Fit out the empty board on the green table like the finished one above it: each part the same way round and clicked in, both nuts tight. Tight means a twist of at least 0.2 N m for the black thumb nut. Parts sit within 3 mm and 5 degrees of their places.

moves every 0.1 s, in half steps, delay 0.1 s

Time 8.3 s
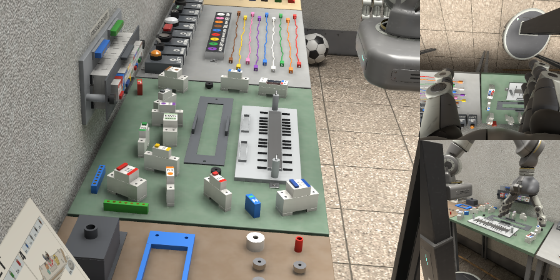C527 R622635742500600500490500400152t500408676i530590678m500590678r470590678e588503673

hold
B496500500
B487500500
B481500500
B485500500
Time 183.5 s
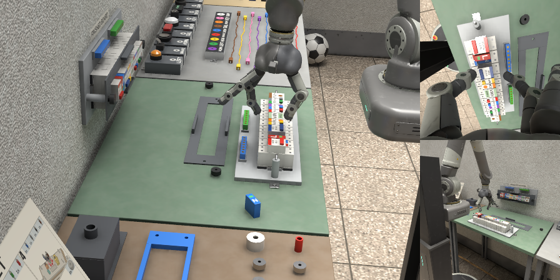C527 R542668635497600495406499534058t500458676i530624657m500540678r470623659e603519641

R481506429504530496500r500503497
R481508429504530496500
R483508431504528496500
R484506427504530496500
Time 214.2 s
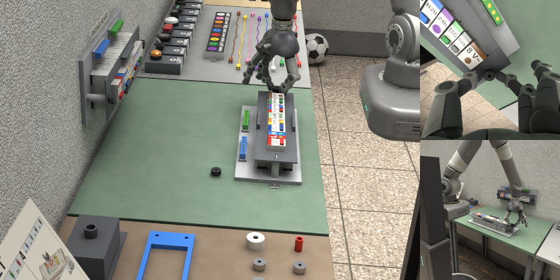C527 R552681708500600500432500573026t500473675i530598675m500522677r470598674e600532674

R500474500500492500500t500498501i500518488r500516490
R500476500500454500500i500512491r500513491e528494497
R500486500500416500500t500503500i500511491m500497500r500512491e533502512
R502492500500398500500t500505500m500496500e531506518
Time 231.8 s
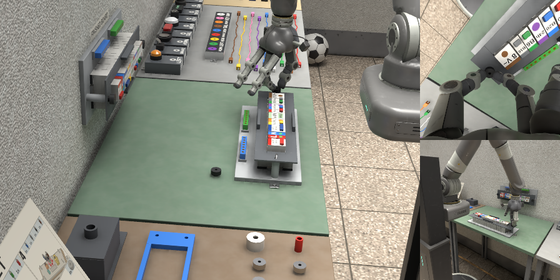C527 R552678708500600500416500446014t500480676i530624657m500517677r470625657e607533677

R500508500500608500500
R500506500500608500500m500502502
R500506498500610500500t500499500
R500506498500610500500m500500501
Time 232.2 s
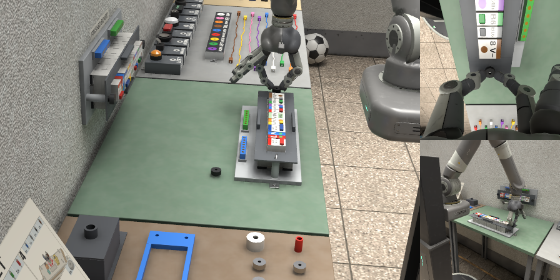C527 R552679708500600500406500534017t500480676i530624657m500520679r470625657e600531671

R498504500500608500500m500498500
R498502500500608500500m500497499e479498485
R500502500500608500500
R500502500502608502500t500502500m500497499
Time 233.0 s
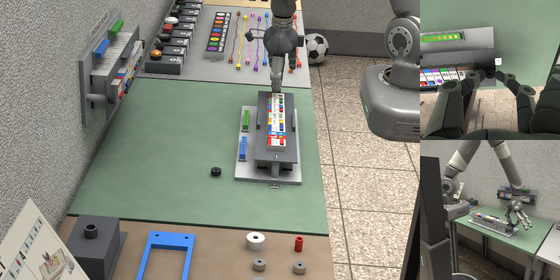C527 R552679708500600500532500595018t500478676i530624657m500520679r470625657e590530664

R498502500502610500500e477500483
R500502500502608500500m500495499
R500502502500608500500t500503500m500494499
R500502500500608500500m500494498
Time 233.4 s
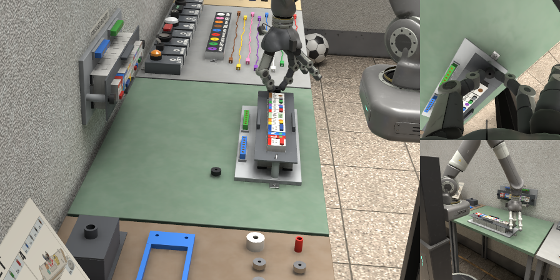C527 R552679708500600500591500541018t500478676i530624657m500520678r470625657e585530660

R500502500500608500500t500504500m500493498
R500502500502610498500
R500498500502594498500t500505499e477504479
R500490500500558500500m500493498
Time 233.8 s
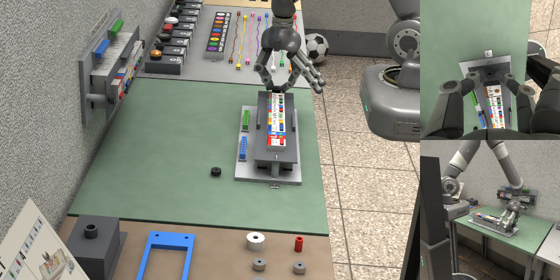C527 R552679707500600500592500461018t500478677i530624657m500520679r470625657e579531654

R502486502500528500500
R500492502500512500500m500494498
Rt500499500m500502500
Rt500498500m500504501
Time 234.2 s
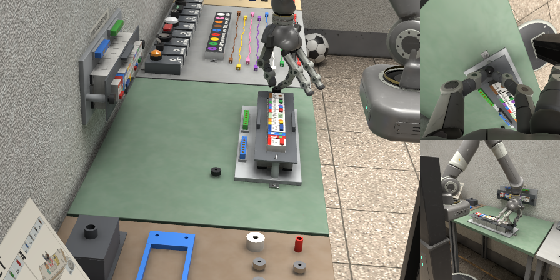C527 R552677708500600500577500437007t500482676i530624657m500513677r470625657e578530652

Rt500497500m500505501
R500498500500478500500m500503501
R500498500500434500500
R502498500500402500500
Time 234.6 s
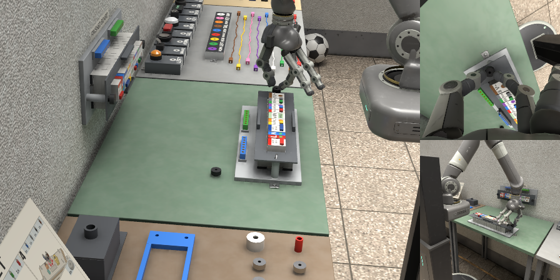C527 R552677708500600500581500442014t500480676i530624657m500517678r470625657e579530653

R502498500500392500500
R500500500500390500500
R500500500500392500500
R500500500500392500500e529498523
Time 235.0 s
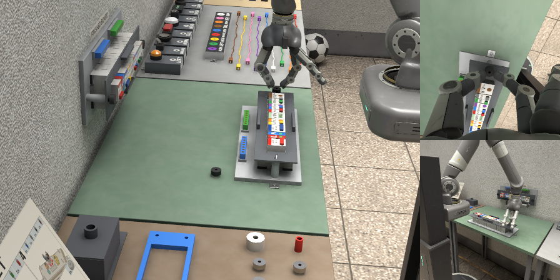C527 R552677708500600500596500529015t500480676i530624657m500518678r470625657e585529657

R500500500500392500500
R500500502498392500500
R500500500498392500500
R500500500500392500500
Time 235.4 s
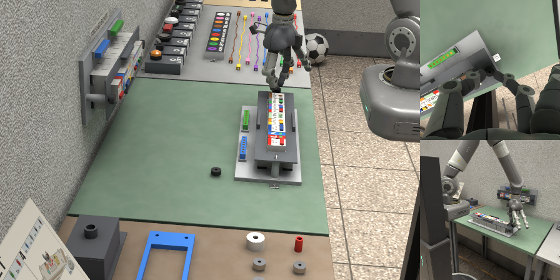C527 R552677708500600500551500586015t500480676i530624657m500518678r470625657e590529661

R500500500500392500500
R498500500498392500500
R500500500498392500500e529504523
R500500500500392500500
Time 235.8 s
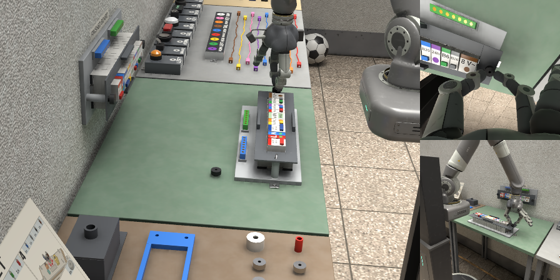C527 R552677708500600500470500595015t500480676i530624657m500518678r470625657e594529665

R500500500500394500500
R500500498500394500500
R500500500500392500500
R500500500498392500500e529508525
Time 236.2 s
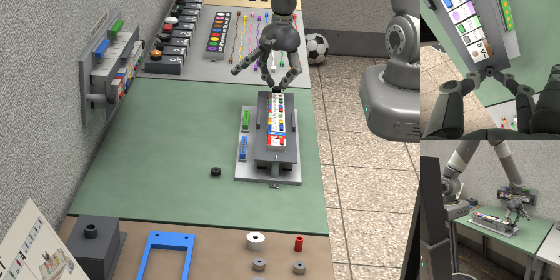C527 R552677708500600500409500541015t500480676i530624657m500518678r470625657e600530669

R500500500498392500500
R502502500500392500500
R500504498500392500500
R500508498500416500500
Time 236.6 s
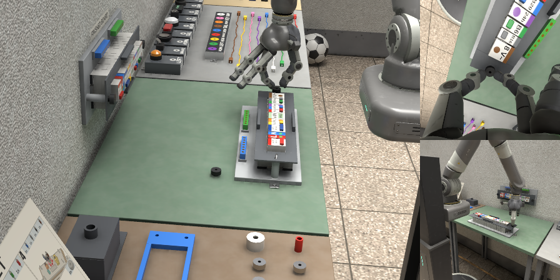C527 R552677708500600500409500459015t500480676i530624657m500518678r470625657e606532674

R500512502
R500512500500518500500
R500508500500568500500
R500508502500598500500m500501501e477496489
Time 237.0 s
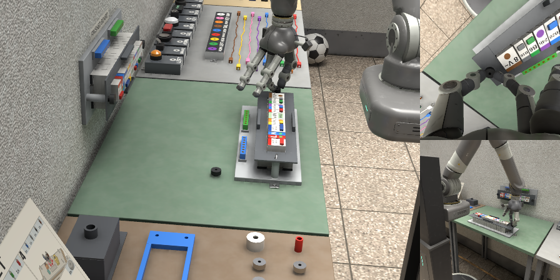C527 R552678707500600500426500433015t500479676i530624657m500517677r470625657e607533677

R500508502500608500500e475496487
R502506502500610500500e473496483
R500506500500608498500
R500506500500608498500t500501501m500501502
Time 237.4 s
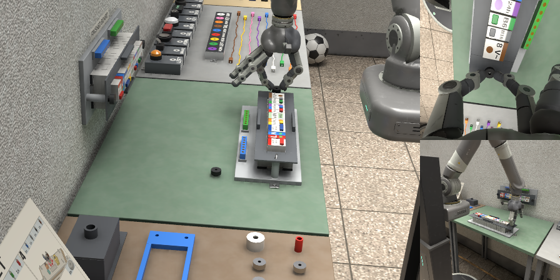C527 R552678708500600500400500504015t500479676i530624657m500517677r470625657e602532673

R502506502500610500500m500502502
R502506500500610500500
R502508500500608500500
R502508502500608500500t500501500
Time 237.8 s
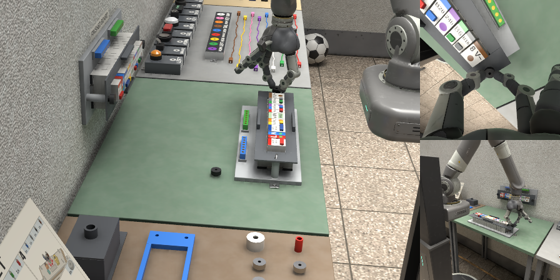C527 R552678708500600500443500582015t500479676i530624657m500518678r470625657e595530667

R502508500500608500500e477500487
R502508500500608500500m500502502e477502487
R502508500500610500500e473502485
R502508500500610500500t500502499e471502483
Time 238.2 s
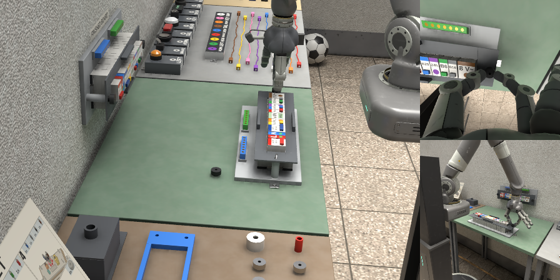C527 R552679708500600500521500598015t500479676i530624657m500518678r470625657e590530663

R500508500500608498500e471504483
R500506500500608498500
R500506500500608500500m500499499
R502506500502608500500m500498499
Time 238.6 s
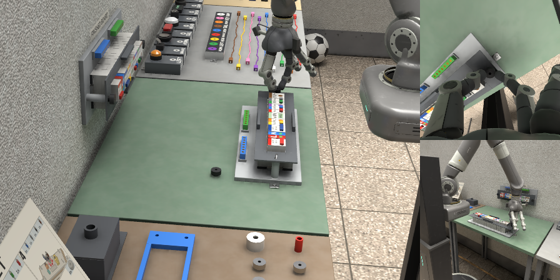C527 R552679708500600500586500551018t500480676i530624657m500521680r470625657e584530659

R502504502502610500500m500497499
R500504502500610500500m500496499
R502506500500608498500m500496498
R502502500500592498500m500495498e475506483
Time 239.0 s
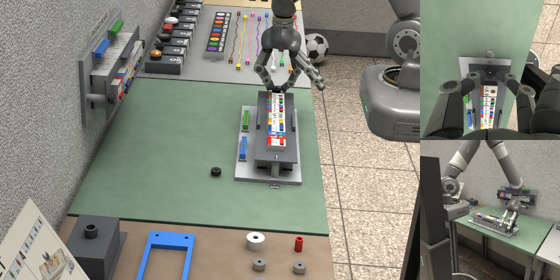C527 R552679708499600500598501481018t500480676i530624657m500521679r470625657e580531655

R502492500500558500500m500495498
R502490502500530500500
R500492500
Rt500499500m500501500
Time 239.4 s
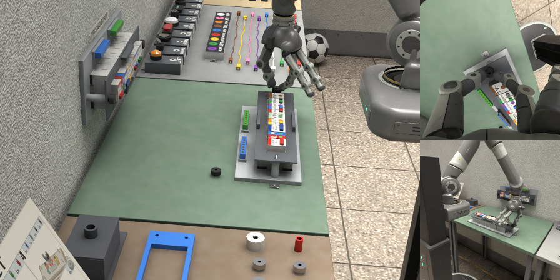C527 R552678708500600500578500438013t500481676i530624657m500517678r470625657e577531651

R500500500
hold
hold
R500498500500454500500
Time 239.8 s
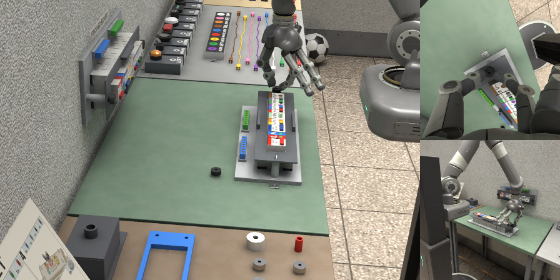C527 R552677708500600500578500437014t500480676i530624657m500517678r470625657e577531651

R500498500500408500500
R500498502500392500500
R500500502500392500500
R500500500500392500500
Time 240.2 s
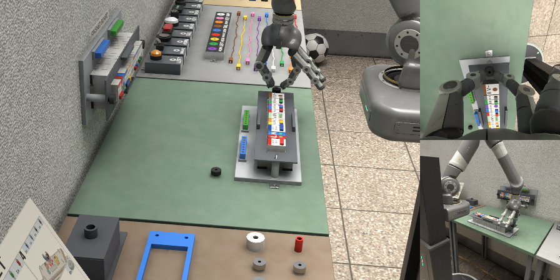C527 R552677708500600500599500489015t500480676i530624657m500518678r470625657e581530654

R500500500500392500500e529496523
R500500502500392500500
R500500502500392500500
R498500500498392500500
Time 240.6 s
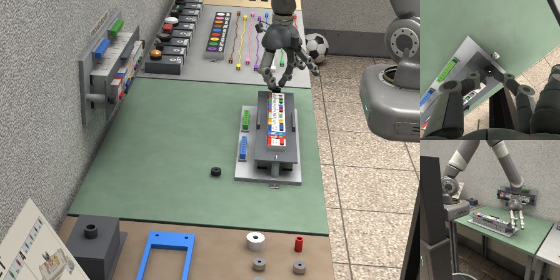C527 R552677708500600501574500567015t500480676i530624657m500518678r470625657e587529659

R500500498498394500500
R500500500500392500500
R500500500500392500500
R500500500500394500500e529502523
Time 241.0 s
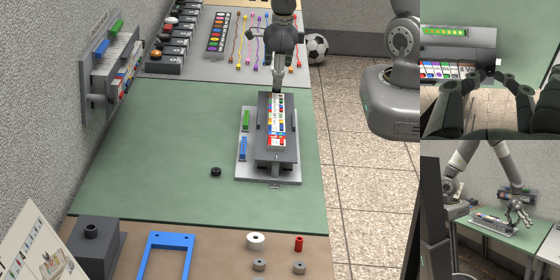C527 R552677708500600500499500600015t500480676i530624657m500518678r470625657e591529663

R500500500500392500500
R500500500498392500500
R500500498498392500500
R500500500500394500500
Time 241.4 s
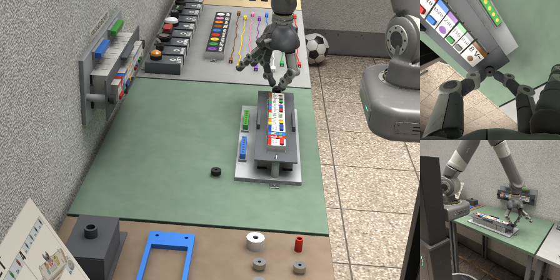C527 R552677708500600500425500566015t500480676i530624657m500518678r470625657e597530668

R500500500500392500500
R500500500500392500500
R500500500500392500500
R500502498500394500500e529510525
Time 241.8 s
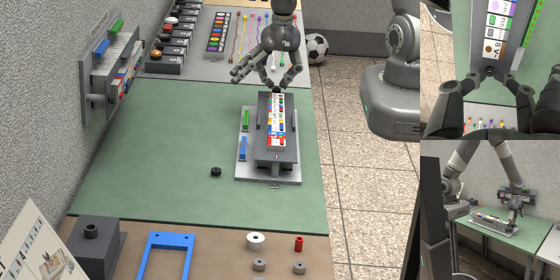C527 R552677708500600500403500477015t500480676i530624657m500518678r470625657e603531673

R502506500500402500500
R502512500500442500500
R500514500500494500500
R498510498500550500500m500501501
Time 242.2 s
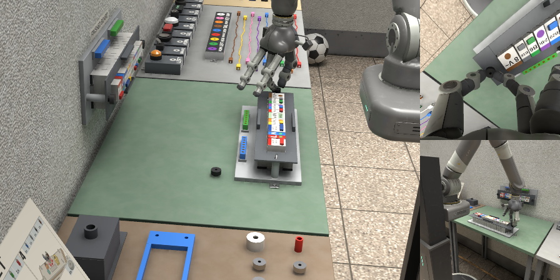C527 R552678708500600500430500428014t500480676i530624657m500517677r470625657e607533677

R500508500500590500500
R500506502500606498500
R500506502500610498500m500503503
R500508502500610500500m500504503
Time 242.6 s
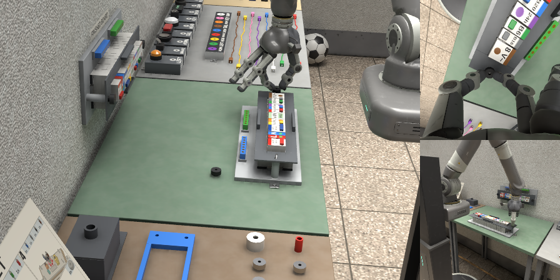C527 R552679708500600500403500476014t500479676i530624657m500516676r470625657e602532673

R502506500500608500500t500501500
R500504500500608500500m500501501
R500504500500608500500t500501501m500499500e479498485
R500502500502608500500m500498500
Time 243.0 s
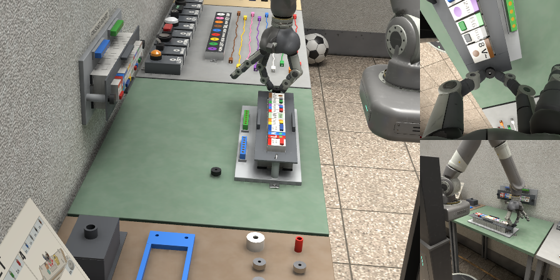C527 R552679708500600500416500555018t500479675i530624657m500521680r470625657e596531669

R500504500502610500500m500497499
R498504500500608502500
R498504500500608502500m500496498
R498504502502608500500
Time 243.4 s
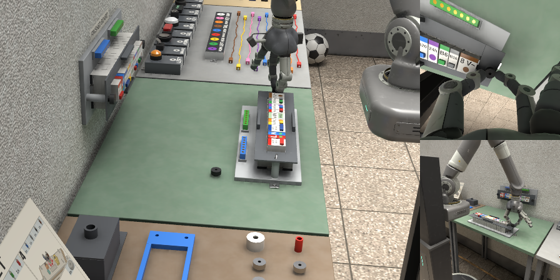C527 R552679708500600500493500600018t500479676i530624657m500521680r470625657e590530664

R498502502502608498500t500502500m500495498
R498502502500610500500e477502483
R500504502502610500500m500494498
R500504502502608500500t500503499m500493498
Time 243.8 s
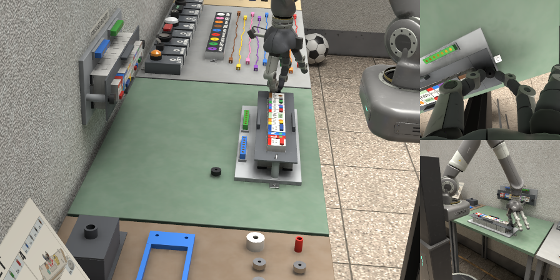C527 R552679708500600500561500580019t500479677i530624657m500521679r470625657e586530660

R498504504502608500500
R500504502500610500500m500494498
R500502500500610500500t500504498e473504481
R500502500502608500500t500505498m500493498
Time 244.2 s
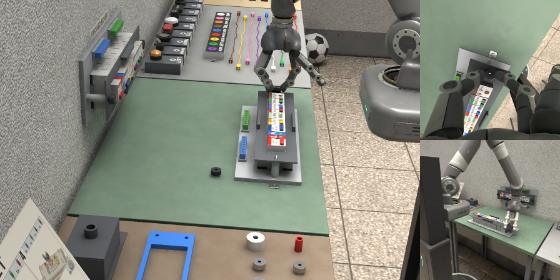C527 R552679708500600500600500510019t500478677i530624657m500520678r470625657e580531655

R500500500502602500500
R500492500500574500500t500506498
R500486500500540500500
R500490500500516500500t500506498m500493498
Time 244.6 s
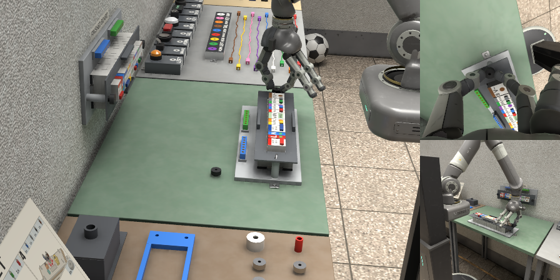C527 R552679708500600500582500443017t500478676i530624657m500519678r470625657e575532651

Rt500501500m500498500
Rt500498501m500502501
Rt500497501m500503501
R500500500500494500500t500495501m500506501
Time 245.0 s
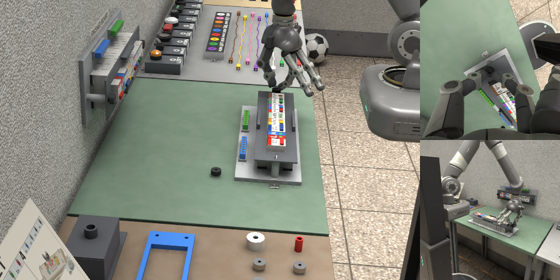C527 R552678708500600500578500437011t500481675i530624657m500515678r470625657e575531650

R500498500500458500500t500489500m500512500
R500498502500420500500m500510500
R500500502500406500500t500493500e529494523
R500500500500404500500
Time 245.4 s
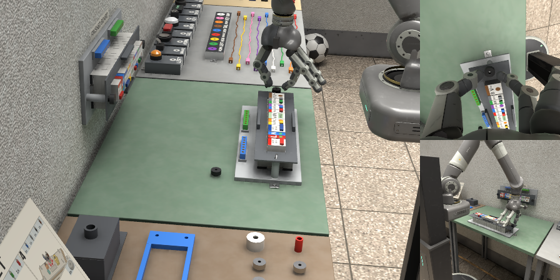C527 R552677708500600500599500483031t500472676i530624657m500526678r470625657e579530653

R500504500500402500500
R500510500500406500500
R500514502500424500500
R500516502500446500500
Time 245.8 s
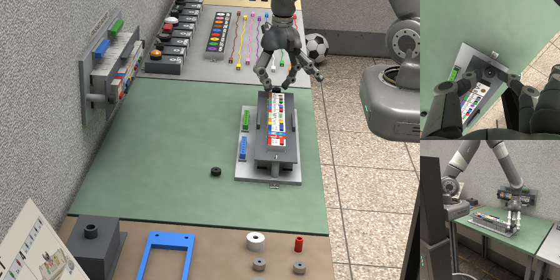C527 R552679708500600500589500545033t500471676i530624657m500527678r470625657e582530656

R500512500500472500500
Rt500504500m500496500
Rt500505500m500495500
Rt500505500m500495500
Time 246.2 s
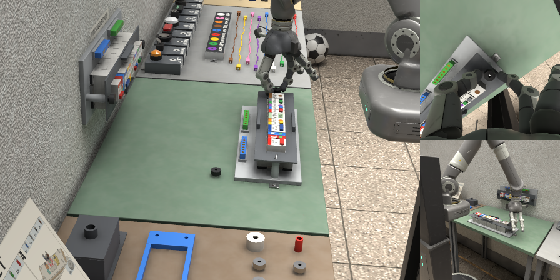C527 R552681708500600500580500561029t500472676i530624657m500525678r470625657e583531659

Rt500505500m500495500
R500502500t500502500m500495500
Rt500501500m500499500
Rt500512496i500497502m500482493r500496503
Rt500524490i500494505m500465482r500493506
R500500500500508500500t500532484i500493506m500455472r500493506
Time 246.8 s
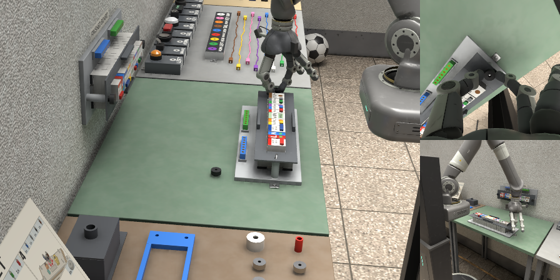C527 R552681708500600500580500560019t500477676i530622659m500520678r470622659e583531659

R500500500500550500500i500492506m500456473r500492506
R500500498500588500500t500531484i500492506m500455473r500492506e481502485
R500498500500586500500t500531485i500492506r500492506
R500498500500564500500t500530485i500492505r500492505
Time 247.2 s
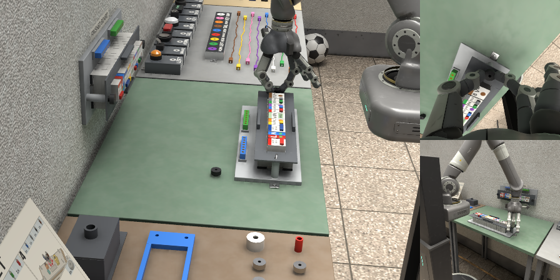C527 R552681708500600500596500528017t500479675i530614665m500519677r470614665e580532658

R500498500500534500500i500492505r500492505
Ri500492505r500492505
Ri500492505r500492505
Rr500493504
